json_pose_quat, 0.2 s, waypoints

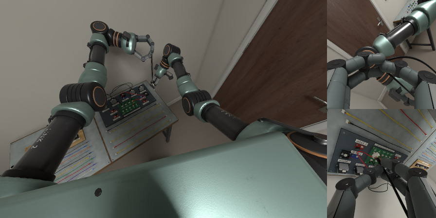R 633 -63 263, -9 51 -86, -80 48 37, 0, tips 0 -6 145, 12 7 147, -12 4 146. L 624 -82 501, -30 -91 -28, -68 40 -61, 0, tips 0 6 129, 12 -3 130, -12 -3 130. Base. Camera 125 -17 812, 49 -11 -86, -22 -98 0
{"right": {"position": [0.633, -0.063, 0.263], "rotation": [0.077, -0.441, 0.857, 0.256], "gripper": 0.000, "thumb": [0.000, -0.006, 0.145], "index": [0.012, 0.007, 0.147], "middle": [-0.012, 0.004, 0.146]}, "left": {"position": [0.624, -0.082, 0.501], "rotation": [0.338, 0.225, -0.767, 0.497], "gripper": 0.000, "thumb": [0.000, 0.006, 0.129], "index": [0.012, -0.003, 0.130], "middle": [-0.012, -0.003, 0.130]}, "base": [0.000, 0.000, 0.000]}

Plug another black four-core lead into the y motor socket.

{"right": {"position": [0.631, -0.063, 0.264], "rotation": [0.078, -0.441, 0.857, 0.255], "thumb": [0.000, -0.001, 0.143], "index": [0.012, 0.002, 0.145], "middle": [-0.012, 0.003, 0.145]}, "left": {"position": [0.622, -0.082, 0.502], "rotation": [0.338, 0.224, -0.767, 0.498], "gripper": 0.001, "thumb": [0.000, -0.008, 0.118], "index": [0.012, 0.010, 0.122], "middle": [-0.012, 0.009, 0.122]}, "base": [0.018, 0.034, 0.116]}
